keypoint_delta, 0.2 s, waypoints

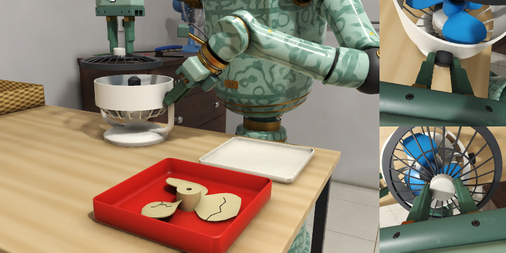R -163 62 926, 0 100 1, -86 0 51, 37. L -37 170 855, -63 71 33, 46 0 89, 25. Base. Camera 1031, 0 27 96, 100 0 0

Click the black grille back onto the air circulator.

R526510485493499503508500494 L500500500494500491503500508 B500500500
